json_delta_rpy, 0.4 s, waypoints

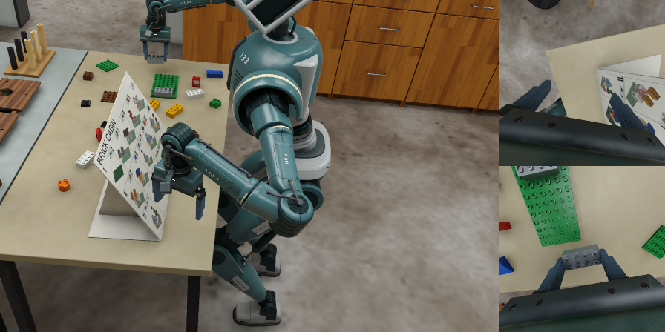R 468 -438 833, 2 0 -100, 99 13 2, 62. L 249 419 898, -1 0 -100, 92 -40 -1, 110. Base. Camera 117 1310 1802, -3 -76 -64, -99 -4 10

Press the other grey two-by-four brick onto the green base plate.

{"right": {"position": {"x": -49.4, "y": 86.1, "z": -12.9}, "rotation": {"roll": 0.6, "pitch": 0.7, "yaw": -3.3}, "grip": 0.48}, "left": {"position": {"x": 0.1, "y": 0.0, "z": 0.0}}, "base": {"forward": 0.0, "left": -0.1, "turn_left": 0.0}}
